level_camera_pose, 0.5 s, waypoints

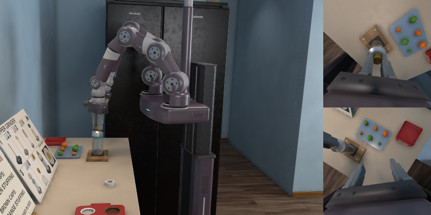R -347 378 1878, -28 91 -31, -74 0 67, 72. L -304 418 1693, -1 100 1, -78 -1 63, 24. Base. Camera 1456, 1 18 98, 100 -4 0
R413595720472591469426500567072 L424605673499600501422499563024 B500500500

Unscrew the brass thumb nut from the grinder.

L424605673499600499408499460013
